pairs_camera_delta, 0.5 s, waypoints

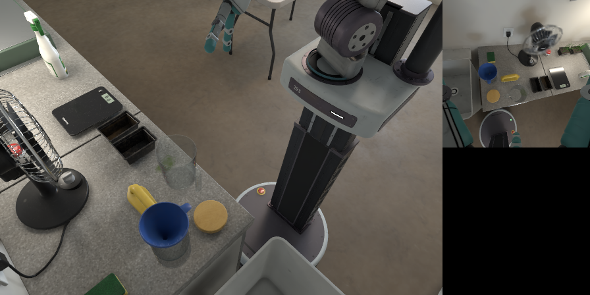R -51 -195 523, -71 62 33, -20 -63 75, 119, tips 0 -101 100, 86 50 101, -86 50 101. Camera 858, 2 -61 -79

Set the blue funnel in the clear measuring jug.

position x=-29 y=+76 z=+23 rotation rx=+9.2 ry=-12.7 rz=-7.0 thumb thumb_x=+0 thumb_y=+11 thumb_z=+9 index index_x=-11 index_y=-6 index_z=+10 middle middle_x=+11 middle_y=-7 middle_z=+11
